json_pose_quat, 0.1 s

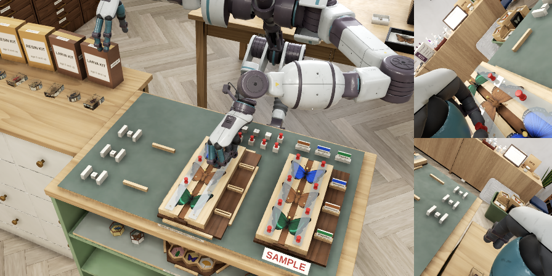R 540 -428 233, 0 0 -100, 100 0 0, 119, tips 21 -14 152, 30 130 154, 6 130 155. L 828 101 67, 14 14 -98, -94 33 -9, 0, tips 25 -47 132, 27 -72 135, 9 -55 79. Base. Camera 1681 392 988, -69 -28 -67, -38 93 0
{"right": {"position": [0.540, -0.428, 0.233], "rotation": [0.000, -0.707, -0.707, 0.000], "gripper": 0.119, "thumb": [0.021, -0.014, 0.152], "index": [0.030, 0.130, 0.154], "middle": [0.006, 0.130, 0.155]}, "left": {"position": [0.828, 0.101, 0.067], "rotation": [0.097, -0.580, 0.809, 0.014], "gripper": 0.000, "thumb": [0.025, -0.047, 0.132], "index": [0.027, -0.072, 0.135], "middle": [0.009, -0.055, 0.079]}, "base": [0.000, 0.000, 0.000]}

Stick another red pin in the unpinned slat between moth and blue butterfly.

{"left": {"position": [0.828, 0.101, 0.064], "rotation": [0.089, -0.581, 0.809, 0.003], "thumb": [0.025, -0.051, 0.131], "index": [0.028, -0.069, 0.133]}}
